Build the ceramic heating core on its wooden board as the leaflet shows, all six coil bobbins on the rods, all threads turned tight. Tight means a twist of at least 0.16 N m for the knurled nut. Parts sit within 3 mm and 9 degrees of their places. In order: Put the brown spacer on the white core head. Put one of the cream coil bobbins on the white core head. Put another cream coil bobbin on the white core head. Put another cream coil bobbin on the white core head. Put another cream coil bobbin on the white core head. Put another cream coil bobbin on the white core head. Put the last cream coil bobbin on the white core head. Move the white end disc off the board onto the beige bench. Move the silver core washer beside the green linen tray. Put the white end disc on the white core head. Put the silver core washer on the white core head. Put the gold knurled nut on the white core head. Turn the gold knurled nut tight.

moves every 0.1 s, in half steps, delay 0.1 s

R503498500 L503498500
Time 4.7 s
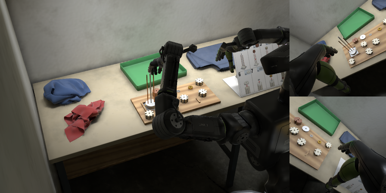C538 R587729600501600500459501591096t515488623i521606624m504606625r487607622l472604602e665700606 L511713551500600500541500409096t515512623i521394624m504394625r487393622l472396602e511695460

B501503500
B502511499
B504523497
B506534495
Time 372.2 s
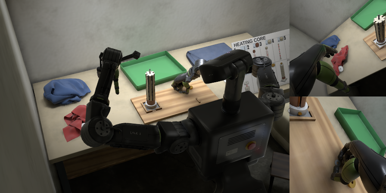C538 R537791627500600500417500555010t518529607i518565608m506543574r490540566l478539559e631733596 L456713544500600500537500407096t515512623i521394624m504394625r487393622l472396602e451695452

Rt499496500i500495500
Ri501495500
Ri501495500
Ri501495500
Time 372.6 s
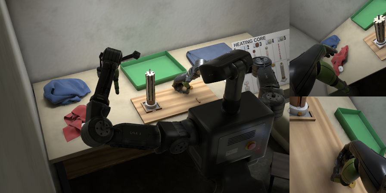C538 R537791627500600500417500555010t517526607i518559608m506543574r490540566l478539559e631733596 L456713544500600500537500407096t515512623i521394624m504394625r487393622l472396602e451695452

Ri500495500
Rt500501500
Rt500504499i500498498m500500499r500500499
Rt501505499i501497499m500501500r499500500
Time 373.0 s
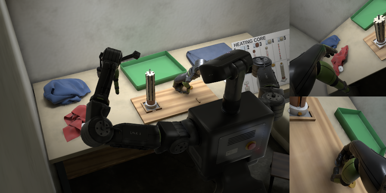C538 R537791627500600500417500555008t517526607i519553608m506543574r490540566l478539559e631733596 L456713544500600500537500407096t515512623i521394624m504394625r487393622l472396602e451695452

Rt501505500m500500501
Rt500505500m500500501r500500501
Rt500505500
Rt500505500
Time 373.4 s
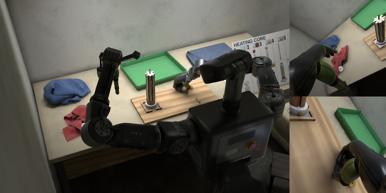C538 R537791627500600500417500555000t518532606i520551607m506543575r490540566l478539559e631733596 L456713544500600500537500407096t515512623i521394624m504394625r487393622l472396602e451695452

Rt500505500
Rt500505500
Rt500505500
Rt500505500
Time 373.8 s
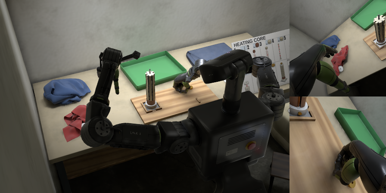C538 R537791627500600500417500555000t517537607i520551608m506543575r490540566l478539559e631733596 L456713544500600500537500407096t515512623i521394624m504394625r487393622l472396602e451695452

Rt500502500
R504492498t500500499i499501500
R504480498t500493500i499508500
R503466500t500490498i498516500
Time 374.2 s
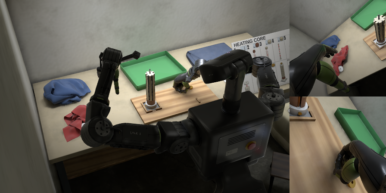C538 R537790627500600500417500555000t517539607i519552608m506543575r490540566l478539559e632732596 L456713544500600500537500407096t515512623i521394624m504394625r487393622l472396602e451695452

R501460498t500487499i498517500
R501462498t500489501e500476500 Le500500500
R503466500
R503474500t500497501
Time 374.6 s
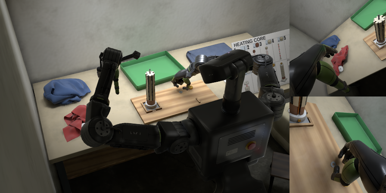C538 R537783627500600500417500555016t517526607i517570608m506543575r490540566l478539559e632728596 L456713544500600500537500407096t515512623i521394624m504394625r487393622l472396602e451695452

hold
Rt500500499
R501498498
hold
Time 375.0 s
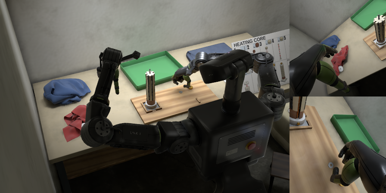C538 R537780627500600500417500555018t517524606i517570608m506543575r490540566l478539559e632727596 L456713544500600500537500407096t515512623i521394624m504394625r487393622l472396602e451695452

hold
R503514500
R503532500
R503540500
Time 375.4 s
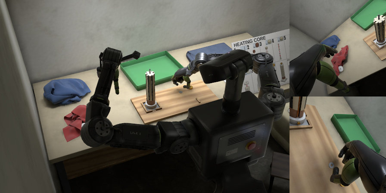C538 R537784627500600500417500555018t517524606i517570608m506543575r490540566l478539559e632729596 L456713543500600500537500407096t515512623i521394624m504394625r487393622l472396602e451695452

R503536500
R504528498
R501518498
R501508498
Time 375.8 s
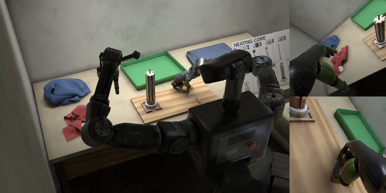C538 R537791627500600500417500555018t517524606i517570608m506543575r490540566l478539559e631732596 L456713544500600500537500407096t515512623i521394624m504394625r487393622l472396602e451695452

hold
hold
Rt500505500i500495500
hold
Ri500495500
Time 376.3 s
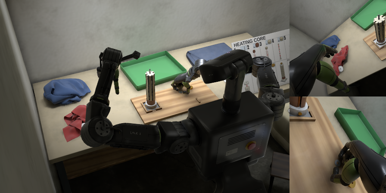C538 R537791627500600500417500555013t517527606i517567608m506543574r490540566l478539559e631733596 L456713544500600500537500407096t515512623i521394624m504394625r487393622l472396602e451695452

Ri501495500
Rt500501500i501495500
Rt500497500i501495500
Rt500496500i501495500
